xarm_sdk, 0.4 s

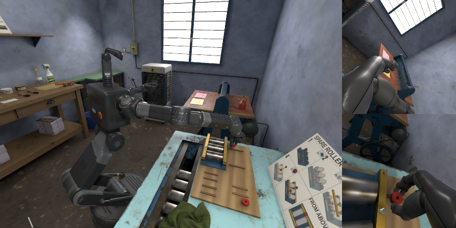R 462 -698 59, 0 0 -100, 100 4 0, 22, tips 15 28 124, 24 66 126, 6 65 125, -10 40 58, -21 41 52. L 522 143 259, 65 -75 10, -76 -65 4, 96, tips 15 12 123, 21 -106 124, 4 -106 125, -13 -107 122, -28 -104 102. Base. Camera -423 -1007 651, 65 64 -42, 71 -71 3
right.set_servo_cartesian([461.5, -698.4, 59.1, -179.8, 0.1, 92.2])
right.set_gripper_position(197)
right.move_thumb(15.3, 28.3, 123.9)
right.move_index(24.4, 66.2, 125.6)
right.move_middle(6.1, 64.9, 124.6)
right.move_ring(-9.7, 40.3, 57.8)
right.move_little(-21.2, 40.5, 52.4)
left.set_servo_cartesian([522.3, 142.5, 259.2, 22.6, -83.8, 108.1])
left.set_gripper_position(850)
left.move_thumb(15.0, 12.0, 123.1)
left.move_index(21.1, -105.6, 124.2)
left.move_middle(4.0, -106.2, 125.3)
left.move_ring(-12.6, -106.9, 121.5)
left.move_little(-28.1, -104.4, 102.2)
base.move(0.0, 0.0, 0.0)

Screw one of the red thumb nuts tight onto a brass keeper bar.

right.set_servo_cartesian([444.1, -689.1, 126.9, -179.8, 0.0, 86.8])
right.set_gripper_position(67)
right.move_thumb(16.4, 38.1, 122.0)
right.move_index(23.3, 60.2, 123.6)
right.move_middle(6.1, 61.2, 123.6)
right.move_ring(-10.0, 42.1, 56.2)
right.move_little(-20.9, 40.8, 51.6)
left.set_servo_cartesian([521.9, 143.0, 259.2, 21.5, -83.9, 109.2])
base.move(-0.1, -0.1, 0.0)
